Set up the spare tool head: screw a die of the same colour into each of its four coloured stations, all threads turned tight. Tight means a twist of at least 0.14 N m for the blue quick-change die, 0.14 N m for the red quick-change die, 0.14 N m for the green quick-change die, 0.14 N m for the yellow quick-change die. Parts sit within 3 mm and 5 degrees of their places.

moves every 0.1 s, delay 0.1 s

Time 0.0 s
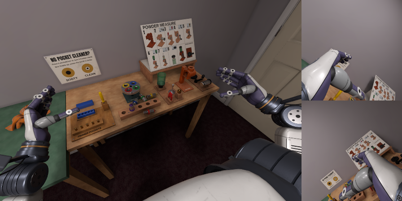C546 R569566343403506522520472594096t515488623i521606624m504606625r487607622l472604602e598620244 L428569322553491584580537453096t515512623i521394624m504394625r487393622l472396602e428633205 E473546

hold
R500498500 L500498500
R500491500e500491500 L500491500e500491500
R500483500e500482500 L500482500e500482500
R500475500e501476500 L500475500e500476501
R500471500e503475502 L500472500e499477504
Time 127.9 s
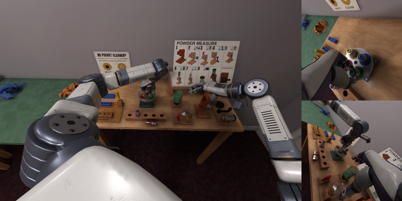C546 R562605356474594522429466562096t515488623i521606624m504606625r487607622l472604602e596593255 L501633398516598488580480444009t516470624i515435626m506457572r490460564l479461558e440580350 E542547

L502500501500549499500t503466485i507535484m500500497r500500497e473484495
L502500500500548500500m500500497l500500498
L503500500500549500500m500500497r500500497l500500498
L503500500500549499500
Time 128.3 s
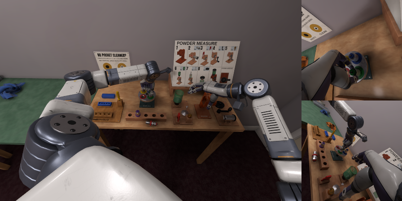C546 R562605356474594522429466562096t515488623i521606624m504606625r487607622l472604602e596593255 L501634398505598481528480406009t516470624i515435625m506457569r490460561l479460555e430575348 E542547

L503500499500548499500m500500497r500499497l500499498
L502500499500549499500
L503500499500549500500m500500497l500499498
L502500499499549500500m500499498r500499499
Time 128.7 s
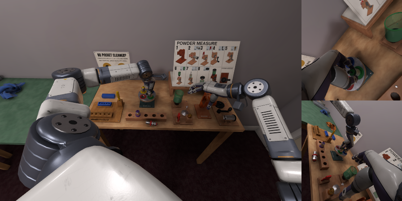C547 R562605356474594522429466562096t515488623i521606624m504606625r487607622l472604602e596593255 L501634398492598482464480409009t515470624i515435625m506456566r490459558l479460553e423571346 E542547

L502500498499549500500
L502500498500549500500
L502500498500549500500m500499499r499499499l500499499
L502500498500549500500
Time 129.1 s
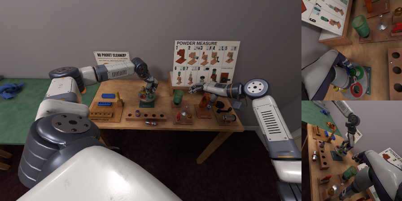C547 R562605356474594522429466562096t515488623i521606624m504606625r487607622l472604602e596593255 L501634398482598490415480451010t514470624i515435625m507456564r490458557l478459551e422570345 E542547

L502500498500549500500e519507508
L501500497500549501500
L501500497500549501500
L500500497500548501500
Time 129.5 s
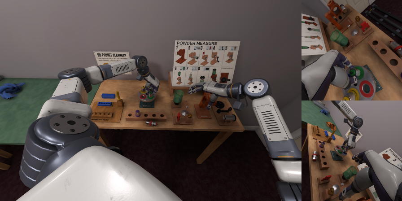C547 R562605356474594522429466562096t515488623i521606624m504606625r487607622l472604602e596593255 L502634398480598503403480513010t515470624i515436625m507455563r490458556l478458550e429573348 E542547

L500500498500537500500
L500500498500526501500
L500500498500519501500
L500500498500517501500
